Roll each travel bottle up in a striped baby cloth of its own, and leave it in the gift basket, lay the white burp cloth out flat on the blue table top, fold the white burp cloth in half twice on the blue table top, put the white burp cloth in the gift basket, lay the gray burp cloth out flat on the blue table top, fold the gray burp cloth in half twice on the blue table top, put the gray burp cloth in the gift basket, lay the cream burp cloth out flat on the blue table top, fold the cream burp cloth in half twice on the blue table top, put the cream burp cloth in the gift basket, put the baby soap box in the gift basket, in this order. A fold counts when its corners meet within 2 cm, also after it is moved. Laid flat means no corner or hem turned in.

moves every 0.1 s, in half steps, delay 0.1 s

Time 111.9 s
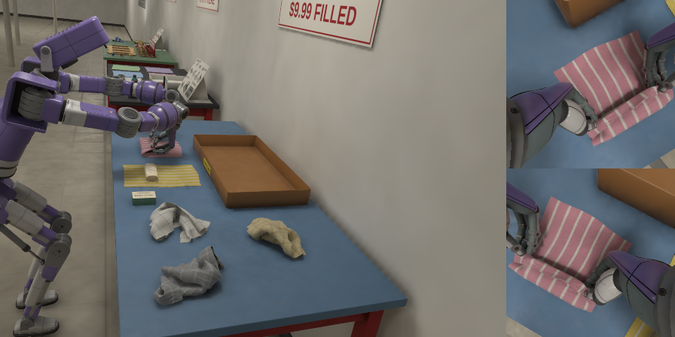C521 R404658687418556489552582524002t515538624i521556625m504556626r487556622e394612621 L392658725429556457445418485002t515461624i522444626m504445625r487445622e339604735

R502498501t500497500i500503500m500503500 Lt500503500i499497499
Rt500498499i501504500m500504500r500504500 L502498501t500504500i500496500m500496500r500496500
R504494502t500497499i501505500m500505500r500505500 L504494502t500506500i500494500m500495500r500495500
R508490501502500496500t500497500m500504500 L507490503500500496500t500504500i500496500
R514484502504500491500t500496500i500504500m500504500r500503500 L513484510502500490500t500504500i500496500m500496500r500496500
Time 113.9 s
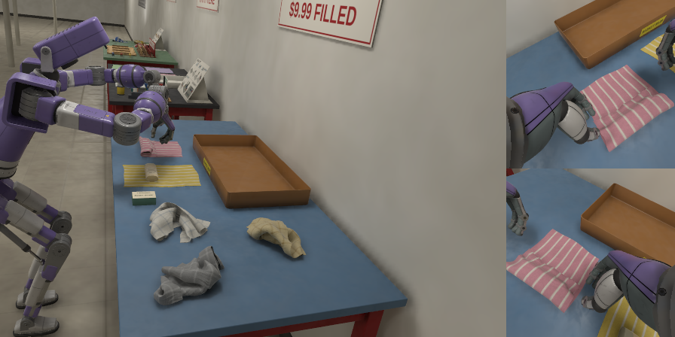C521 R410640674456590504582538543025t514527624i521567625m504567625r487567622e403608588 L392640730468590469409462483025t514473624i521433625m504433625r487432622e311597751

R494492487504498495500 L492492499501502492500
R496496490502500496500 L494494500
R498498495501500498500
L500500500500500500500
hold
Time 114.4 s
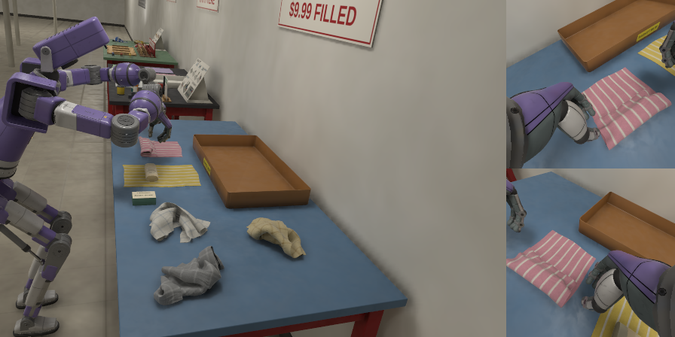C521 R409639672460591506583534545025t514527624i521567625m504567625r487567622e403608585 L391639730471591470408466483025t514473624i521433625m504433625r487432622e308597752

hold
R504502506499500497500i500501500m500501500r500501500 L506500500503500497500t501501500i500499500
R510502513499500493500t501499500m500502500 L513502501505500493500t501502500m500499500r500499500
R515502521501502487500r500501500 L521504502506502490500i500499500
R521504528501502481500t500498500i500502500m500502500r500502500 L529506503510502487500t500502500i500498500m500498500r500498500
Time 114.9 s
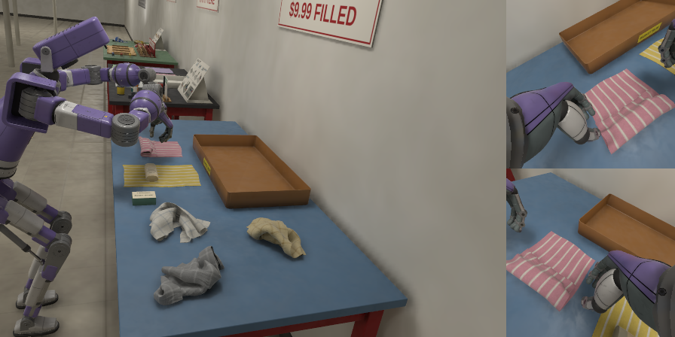C521 R411639675464593506585530544027t515526624i521568625m504568625r487568622e403607588 L393639730475593473406470483027t515475624i521432625m504432625r487431622e309597752

R525508534500502478500 L535508504514502482500
R530512538499502476500t500497500i500503500m500502500r500502500 L540512503515502480500t500502500i500498500m500498500r500498500
R530518538500502474500 L540518503515502480500
R528522537501502477500t500497500i500502500m500502500r500503500 L540522503514502482500t500503500i500498500m500497500r500498500
R526528537500502478500 L538526502514502482500t500502500i500498500
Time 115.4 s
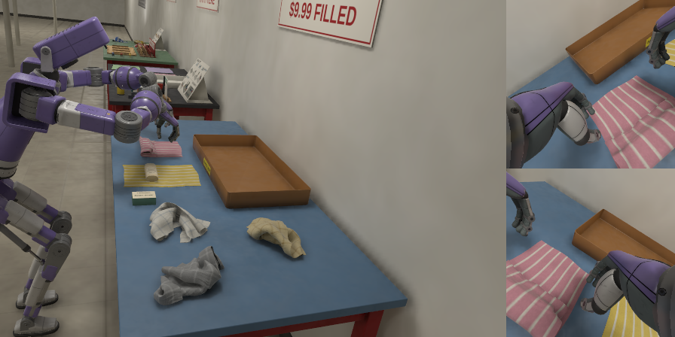C521 R419643684484599506590512543034t515523624i521571625m504571625r487571622e402607596 L404643731491598485402488482033t515477624i521429625m504429625r487429622e311599751

R528530533501502481500t500497500i500503500m500503500r500503500e495504528 L537530504511500483500t500503500i500497500m500497500r500498500
R526536532500502483500m500502500 L535536504510500487500r500498500
R523538529501502487500m500502500 L531540504506500491500t500502500i500498500
R519546523 L526544504504500495500e516514493
R517546518 L521548502e518512492
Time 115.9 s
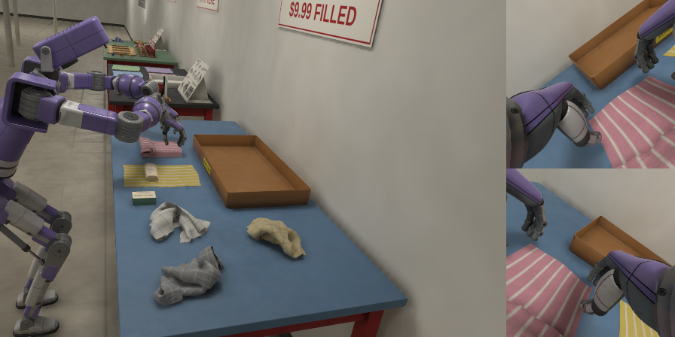C521 R426654692496600506591501541039t515520624i521574625m504574625r487574622e400611603 L414654733501600493402499482039t515480624i521426625m504426625r487426622e315604749

R513546512501500498500 L516544502
R507538509 L511540500
R502530505 L504530500
R501522503 L502522501
L502510501
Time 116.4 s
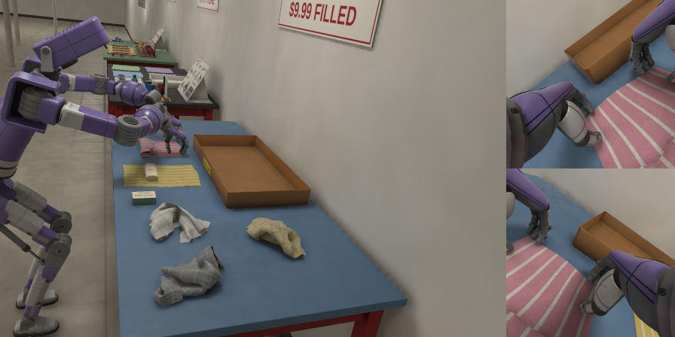C521 R428662694497600506591500541039t515520624i521574625m504574625r487574622e399615605 L416662733501600493402500482039t515480624i521426625m504426625r487426622e318607748

R500504500
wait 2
R500502500 L500502500
R500504500 L500504500
R500506500 L501506498
R500508500 L501508498
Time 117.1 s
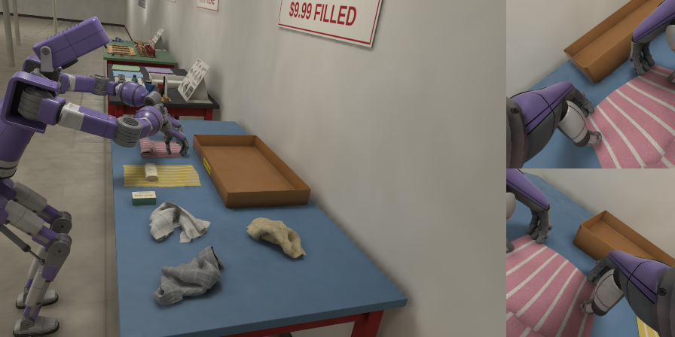C521 R428663694498600506591499541039t515520624i521574625m504574625r487574622e399616605 L416663733501600493402500482039t515480624i521426625m504427625r487426622e318608747

L498510499m500499501
L498510499
R498508499m500501501
hold
Rt500500501m500501502 Lm500498501
hold
Lm500498502
R500510500
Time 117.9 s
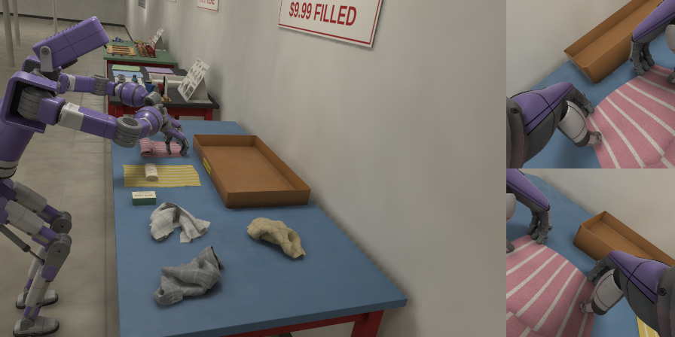C521 R428663694498600507591499541039t515520625i521574625m504573625r487574622e398616605 L416663733502600494402501482039t515480624i521426625m504427625r487426622e318608747

Rt500499500
Rt500506500i500496501m500495501r500495500 Lt500496501i500505500m500504501r500506500
Rm500495500 L500508500
R498508499t500506500i500495500m500495500r500494500 Lt500495500i500505500m500505500r500506500
Rt500506500i500493500m500495500r500494500 Lt500493499i500505500m500505500r500506500
Rt500506499m500495500r500494500 Lt500493499i500505500m500505500r500506500
Rt500506500i500494500r500494500 Li500505500m500504500r500506500
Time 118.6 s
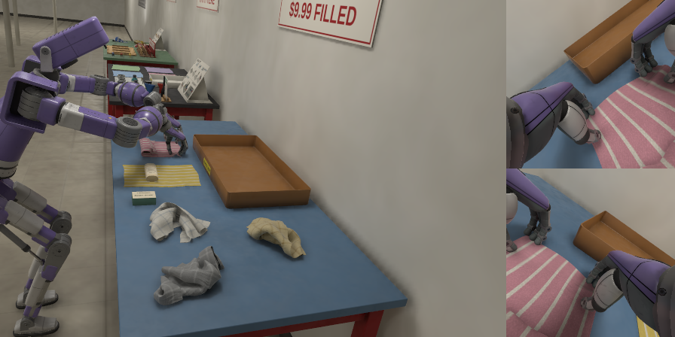C521 R428663694498600507591499541026t515526625i521567626m504567625r487566622e399616605 L416663733502600493402500482027t515475624i521433625m504433625r487435622e318608747

Rt500506499i500493499m500496500r500494500 Lt500496500i500505500m500504500r500506500
R500508500t500505500i500493500m500496501r500494500 Lt500496500i500505500m500504501r500506500
Rt500506500i500494500m500496501r500494500 L497510501t500496500i500505500m500504501r500506500
Ri500495500m500496501r500494500 Lt500495500i500505500m500504501r500506500
Rt500506500i500494500m500496501r500494500 L499508502t500495500i500506500m500504501r500506500
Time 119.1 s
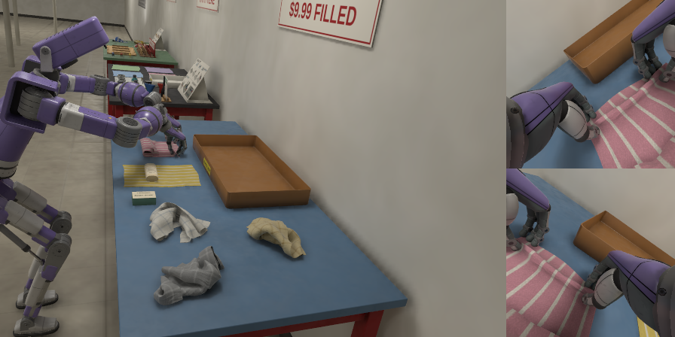C521 R428663694498600507591499541010t515533625i521557626m504560625r487557622e398616605 L416663733502600493402500482014t515469624i521441626m504440625r487444622e318608747

Rt500507499i500494499m500495500r500494500 Lt500495500i500506500m500504501r501506499
Rt500507499i500494499m500495500r501494500 L499510502t500495500i500506500m500504500r501506499
Rt500507499i500494499m500496500r501495499 Lt500495500i500506499m500504500
Rt500506500m500496501 Lt500494500i500506499m500504501r500502500
Rt500501499m500496500 Lt500494500i500505499m500504501
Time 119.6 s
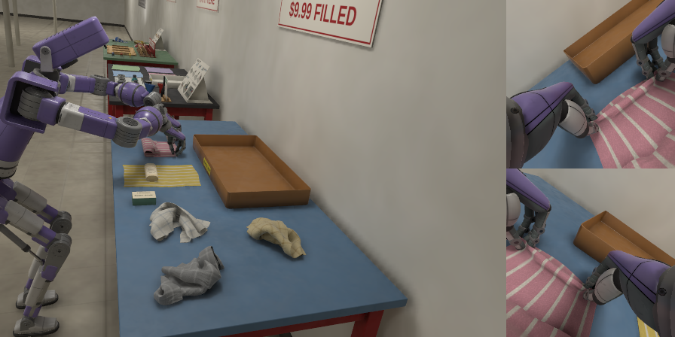C521 R428663694498600507591499541000t515538625i522552626m504552625r488548622e398616605 L416663733501600493402500482001t515464625i521449626m504447625r488453621e318608747

R501510498t500501499m500497500 L499510502t500498499m500505500
Rt501517494i498490496m500497498 Lt500494498i499503499m500501499
Rt503531488i497484493m500494497 L497510501t502480493i498509496m500504497
Rt505540480i497478489m501491495 Lt503467487i498516493m500507496
Rm501491495 L498508504t505460480i498522489m501510495
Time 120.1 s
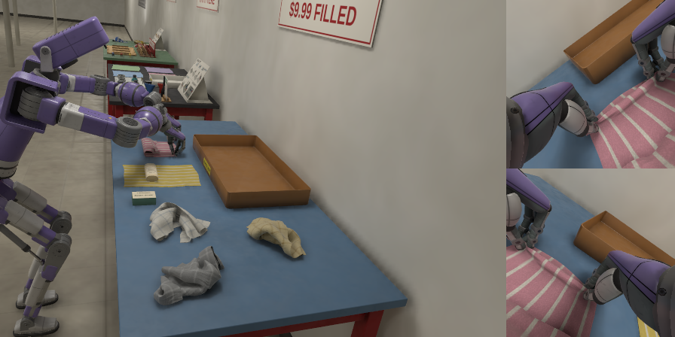C521 R428663694497600507591500541000t515539625i523550626m504550625r488547621e398616605 L416663733501600493402500482000t514463625i521450625m504450625r488453621e318608747

R503508499
hold
L501510503t505461480
hold
L499508502
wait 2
